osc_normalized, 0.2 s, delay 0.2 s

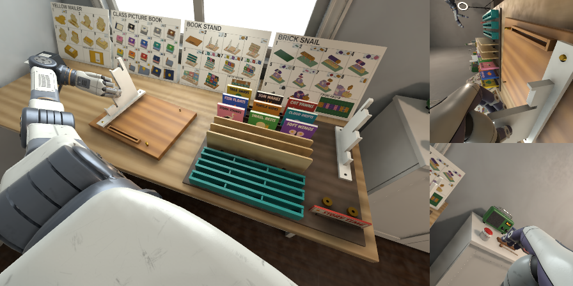R 501 -405 198, 53 0 -85, 85 0 53, 96, tips 15 -12 123, 21 106 124, 4 106 125, -13 107 122, -28 104 102. L 362 749 118, 77 5 -64, -8 100 -2, 7, tips 16 -35 124, 24 -57 125, 7 -56 124, -10 -42 56, -22 -42 51. Base. Head 37 52. Camera 110 44 571, 49 36 -79, 60 -80 0

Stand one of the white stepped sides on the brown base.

[0.000, 0.000, 0.000, 0.000, 0.000, 0.000, -1.00, 0.000, 0.000, 0.000, 0.000, 0.000, 0.000, 0.000, 0.000, 0.000, 0.000, 0.000, 0.000, 0.000, 0.000, 0.000, -0.005, -0.002, 0.005, 0.009, -0.005, 0.004, 1.00, 0.000, 0.000, 0.000, 0.000, 0.000, 0.000, 0.000, 0.000, 0.000, 0.000, 0.000, 0.000, 0.000, 0.000, 0.000, 0.000, 0.000, 0.000, 0.000, 0.000]
